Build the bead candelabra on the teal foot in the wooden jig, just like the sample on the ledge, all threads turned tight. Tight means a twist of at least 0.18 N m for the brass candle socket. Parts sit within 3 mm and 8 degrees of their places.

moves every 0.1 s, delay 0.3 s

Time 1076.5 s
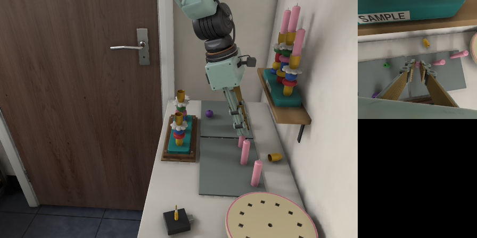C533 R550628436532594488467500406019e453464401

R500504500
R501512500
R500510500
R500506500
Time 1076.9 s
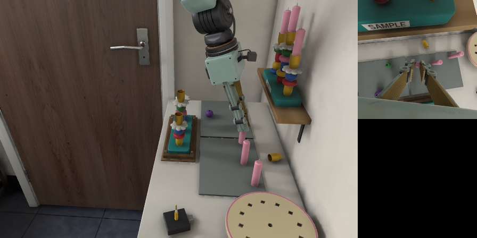C533 R549625436532594489467500406019e452462401

hold
hold
R500500500500500500511
hold
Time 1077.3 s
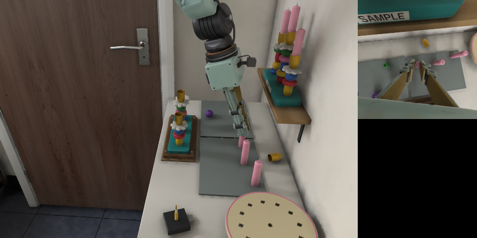C533 R549628436532594489467500406019e453464401

hold
hold
hold
hold
R500483500
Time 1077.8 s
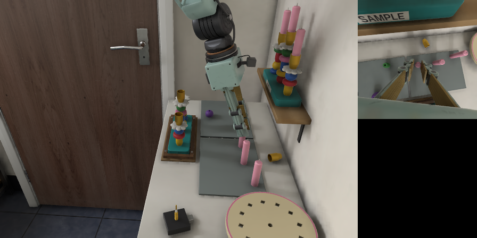C533 R549628436532594488467500406030e453464401

R499468500500500500506
R499467500
R500481501
R500493500
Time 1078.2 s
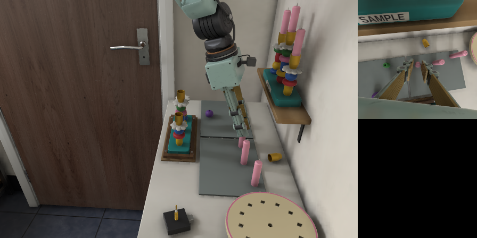C533 R550623436533594488467500406030e450459400

hold
hold
hold
hold
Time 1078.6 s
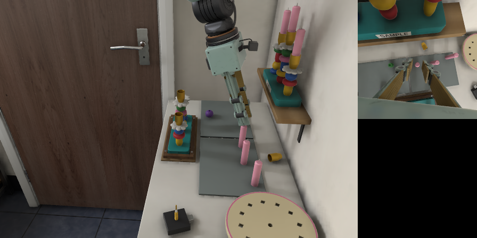C533 R549616436532594489467500406036e449456399

hold
hold
R500516500
R501530500
R501533500
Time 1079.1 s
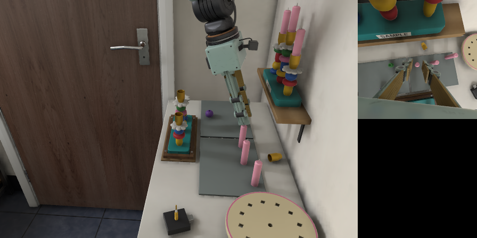C533 R549616436533594489467500406036e449456399

R500522499
R500510500501500500500
hold
hold
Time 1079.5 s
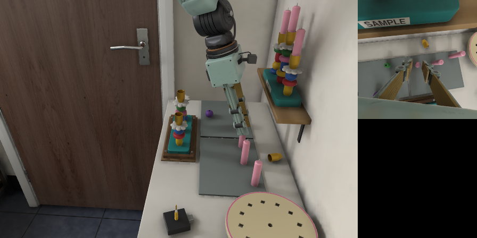C533 R549627436532594488467500406036e452463401

R500499499500500500478
hold
R500500500
hold
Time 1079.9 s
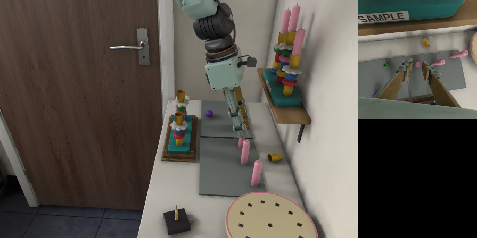C533 R549628436532594489467500406036e453464401

hold
hold
R500500500500500500493
R500500500500500500504
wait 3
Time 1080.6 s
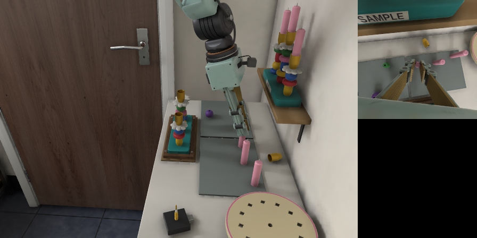C533 R549628436532594489467500406018e453464401

hold
R500491500
R500484500
R499490500
R500504501
R501512501
R500510500
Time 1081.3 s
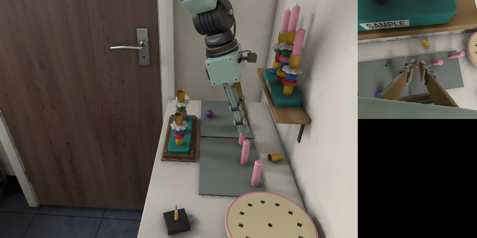C533 R549624436532594489467500406018e451461400

R500506500
hold
hold
hold
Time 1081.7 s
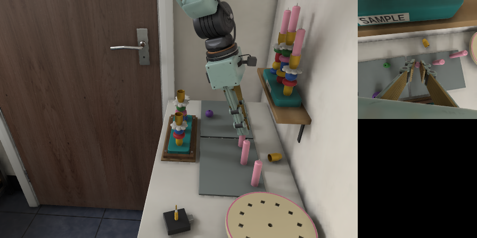C533 R549628436532594489467500406018e453464401

R500501500500500500511
hold
hold
hold
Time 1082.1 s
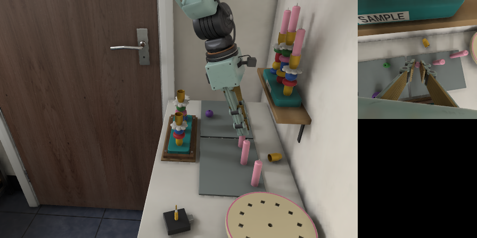C533 R549628436532594489467500406019e453464401

hold
hold
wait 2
R500483500
R500467500500500500506
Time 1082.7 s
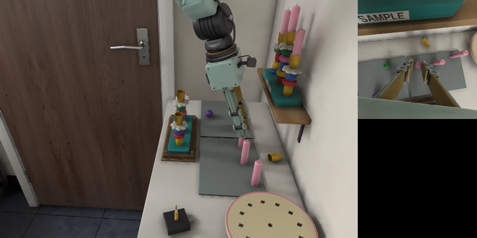C533 R549628436532594489467500406030e453464401

R499466500
R500481500
R500494499
hold
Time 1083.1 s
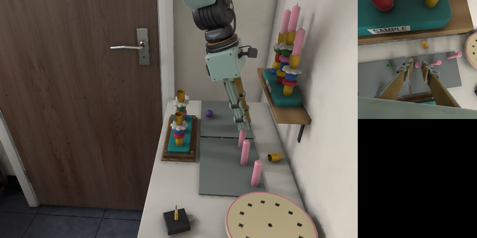C533 R549617436532594489467501406036e449457399

hold
hold
hold
hold
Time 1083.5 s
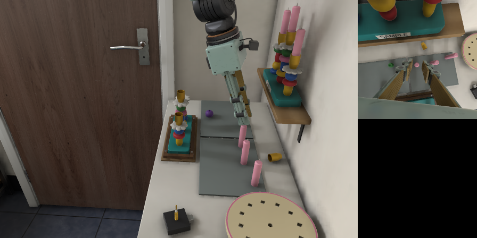C533 R549616436532594489467500406036e449456399

R500515501
R500529501
R501533501
R500522500
R500510500
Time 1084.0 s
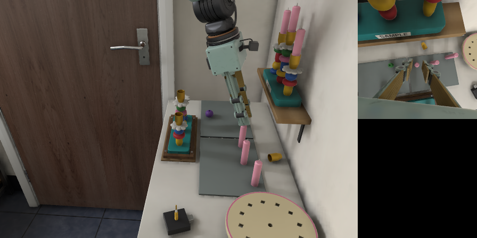C533 R549620436532594489467500406036e451460400

hold
hold
R500499500500500500478
hold
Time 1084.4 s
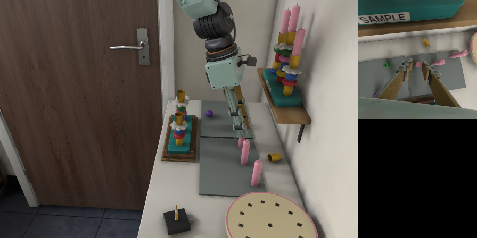C533 R549628436532594489467500406036e453464401

hold
hold
hold
hold
